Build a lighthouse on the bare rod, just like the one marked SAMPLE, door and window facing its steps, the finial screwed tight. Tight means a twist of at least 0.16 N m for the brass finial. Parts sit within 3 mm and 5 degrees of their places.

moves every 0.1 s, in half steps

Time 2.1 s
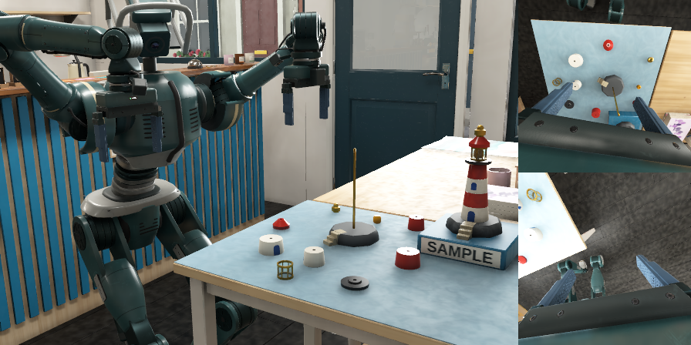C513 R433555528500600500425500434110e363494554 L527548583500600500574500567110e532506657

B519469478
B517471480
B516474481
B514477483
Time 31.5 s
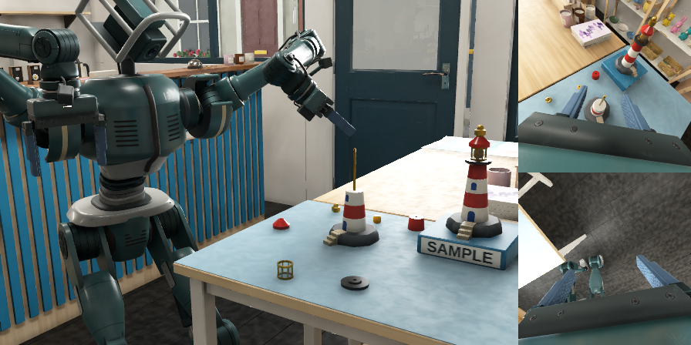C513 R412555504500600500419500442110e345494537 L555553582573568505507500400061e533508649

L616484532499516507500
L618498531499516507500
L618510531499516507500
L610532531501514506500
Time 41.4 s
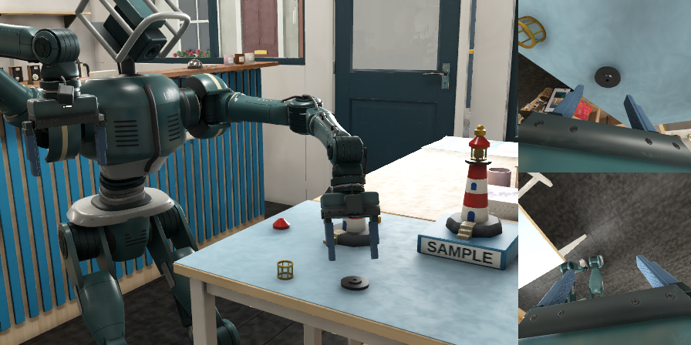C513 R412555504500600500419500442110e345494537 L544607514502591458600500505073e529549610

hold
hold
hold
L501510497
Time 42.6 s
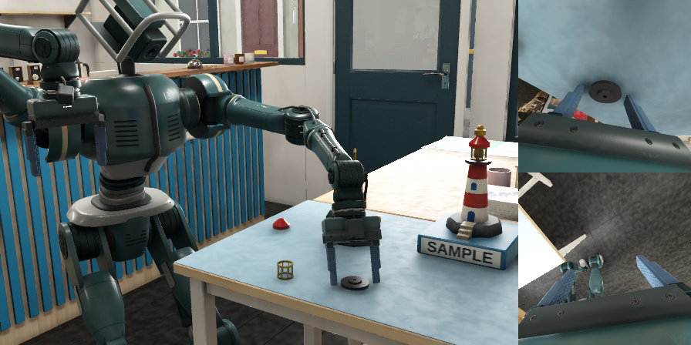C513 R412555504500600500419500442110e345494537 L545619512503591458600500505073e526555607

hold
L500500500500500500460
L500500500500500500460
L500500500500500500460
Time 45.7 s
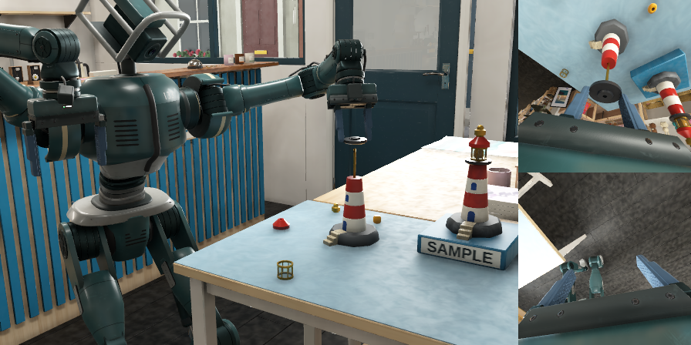C513 R412555504500600500419500442110e345494537 L555559579502590458600500505053e540534672

L500506500
L500514500
L500518500
L500518500
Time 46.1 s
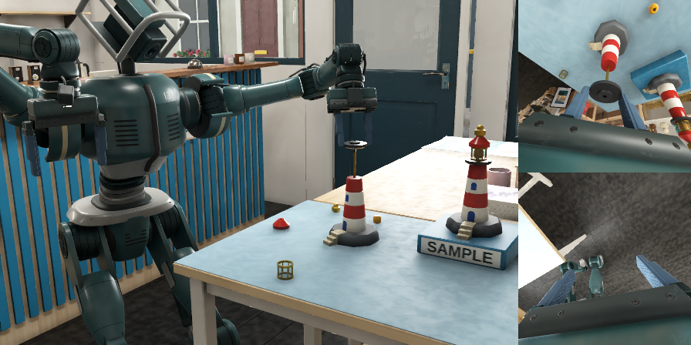C513 R412555504500600500419500442110e345494537 L555562579502590457600500505053e540534673

L500522500
L500530500
L500548500
L500562500
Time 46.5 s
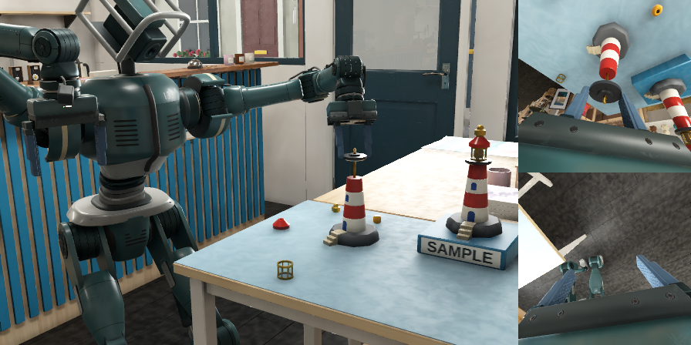C513 R412555504500600500419500442110e345494537 L555571579502591458600500505053e540537674

L500558500
L500544500
L500530500
L500518500
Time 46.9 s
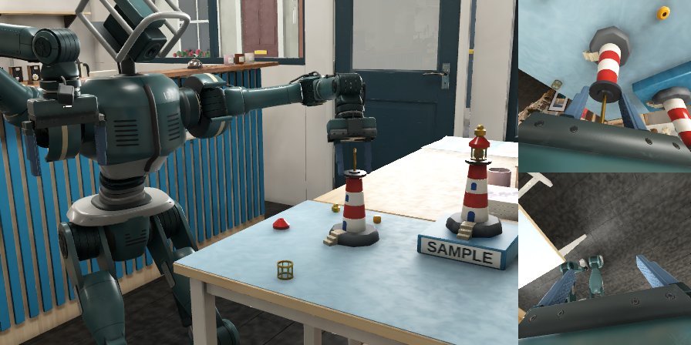C513 R412555504500600500419500442110e345494537 L555580579503590458600500505053e540540675

L500508500
hold
hold
L501502502500500500516
hold
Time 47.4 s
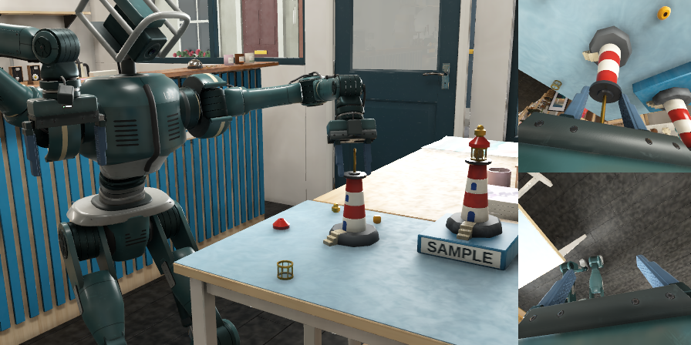C513 R412555504500600500419500442110e345494537 L555580579503590457600500505054e540540675

hold
hold
hold
hold
L499498507
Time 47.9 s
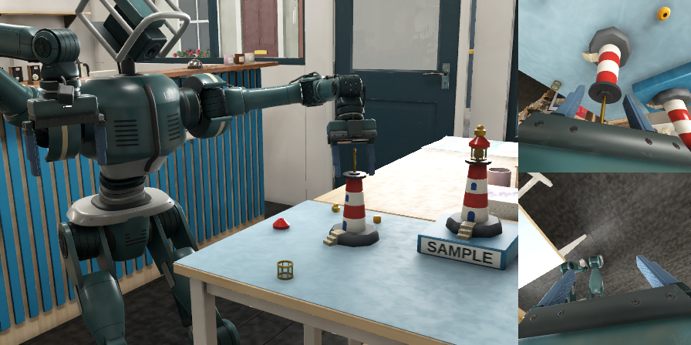C513 R412555504500600500419500442110e345494537 L555581579503590457600500505069e540540676

L499496523
L496492549
L497488576
L508502586507506501500
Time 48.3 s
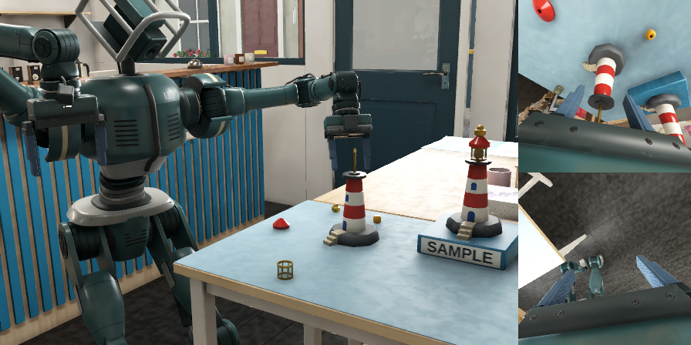C513 R412555504500600500419500442110e345494537 L555579592503591458600499505069e537542685

L531532581521516501500
L553562563533526499500
L570584545543532496500e520494451
L572594530544534493500e526492433
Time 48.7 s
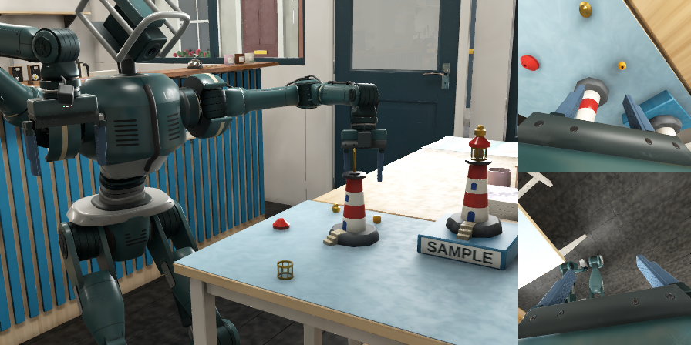C513 R412555504500600500419500442110e345494537 L567594605498598483599500484069e537543684

L563590521537530492500e521496437
L545576517526520493500
L522556509515510494500
L508534503
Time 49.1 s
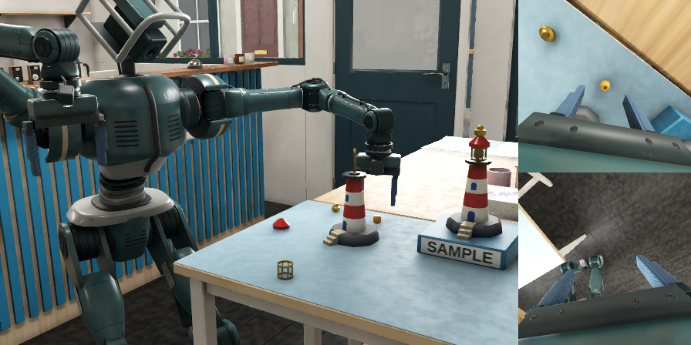C513 R412555504500600500419500442110e345494537 L575609608500600500596500471069e541543674

L502514499
hold
hold
hold
L500510500500500500469
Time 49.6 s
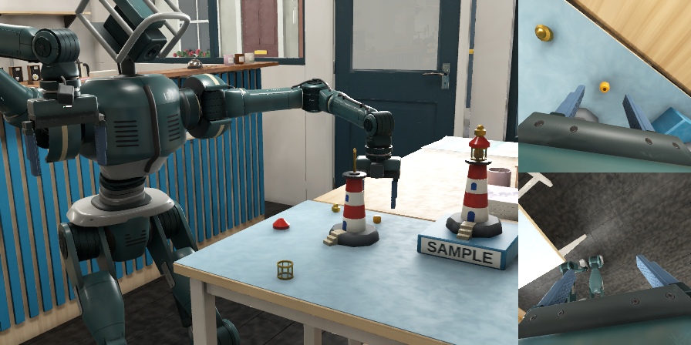C513 R412555504500600500419500442110e345494537 L575610608500600500596499472069e541544674

L500524500
L500534500
L500536500
L500532500
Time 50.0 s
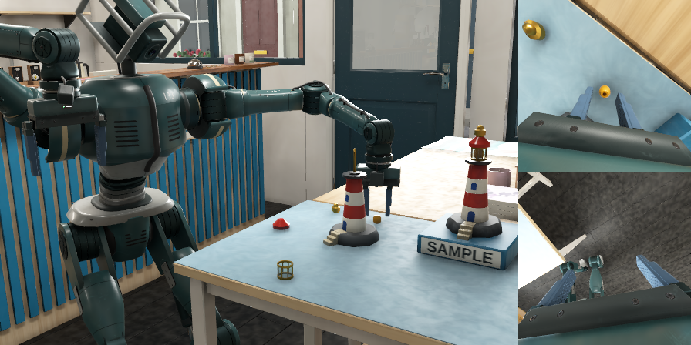C513 R412555504500600500419500442110e345494537 L575616608500600500596500471038e541545673

L501526502
L501514502
hold
hold
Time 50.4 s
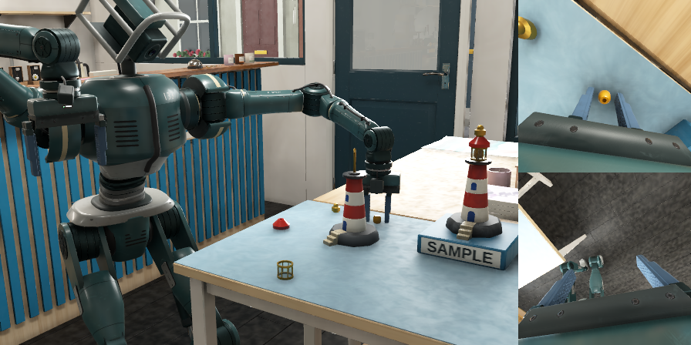C513 R412555504500600500419500442110e345494537 L575620608500600500596500472038e541546672

L500500500500500500461
hold
hold
hold
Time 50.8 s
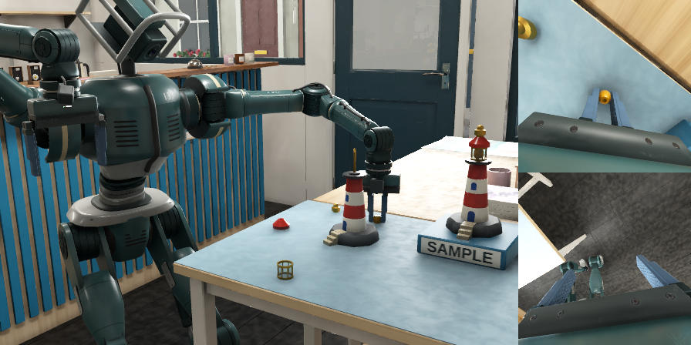C513 R412555504500600500419500442110e345494537 L575620608500600500596500472020e541546672

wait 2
L499498498
L499486498
L499470498
L499442498
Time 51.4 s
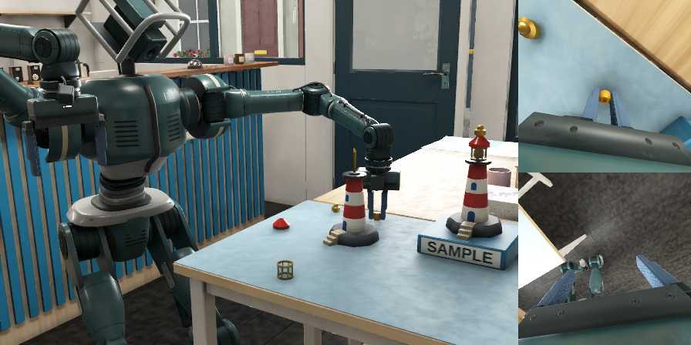C513 R412555504500600500419500442110e345494537 L575616608500600500596499471020e541546673

L498418496
L493400490
L490388485e499466494
L484386479
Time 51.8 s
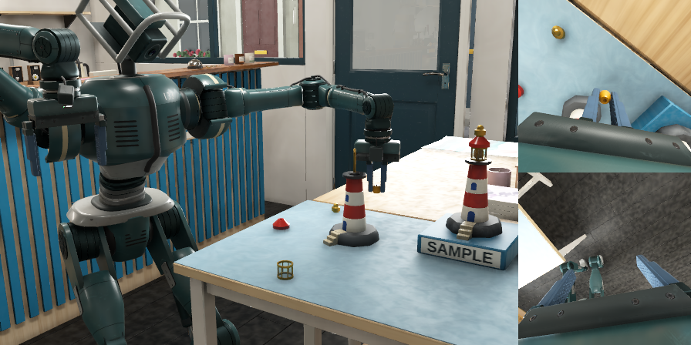C513 R412555504500600500419500442110e345494537 L574595606501600499596499472020e541540673

L481386476
L479390473
L475394465
L465406450
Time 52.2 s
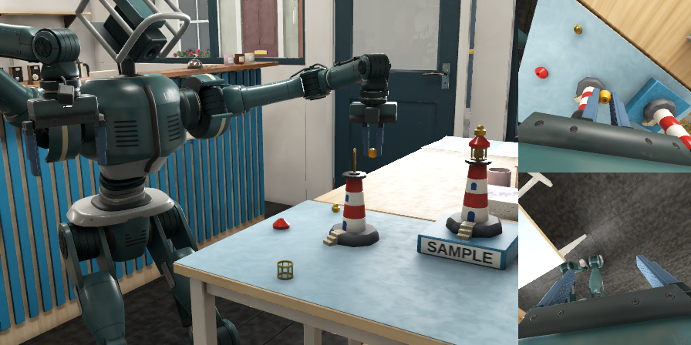C513 R412555504500600500419500442110e345494537 L570573601500600499596499472020e541533667

L453424436
L448456430e497468443
L448484430e496474448
L462498448
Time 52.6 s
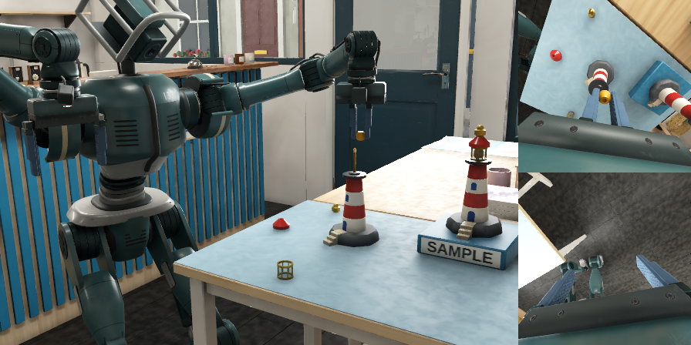C513 R412555504500600500419500442110e345494537 L558560585500600500596500472020e541526654

L476504467
L490504485
hold
hold
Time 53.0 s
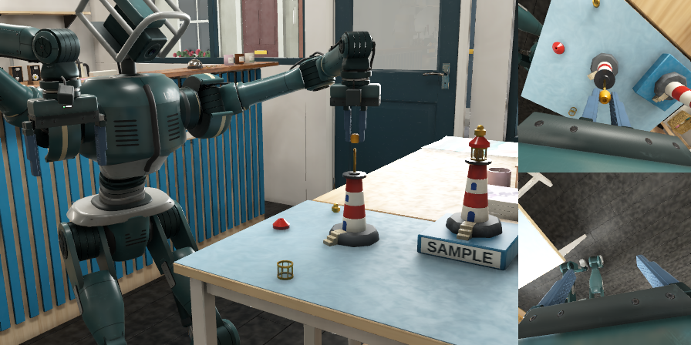C513 R412555504500600500419500442110e345494537 L555560580500600500596500472020e540526651

L500506500
L500512500
L500516500
L500518500
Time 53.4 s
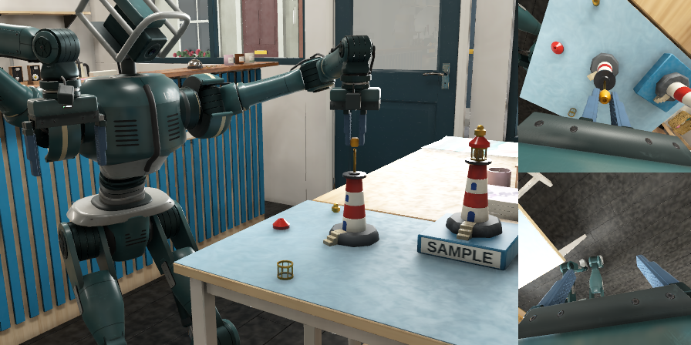C513 R412555504500600500419500442110e345494537 L555563580500600500596500472020e541527651

L500520500
L500524500
L500538500
L501552502
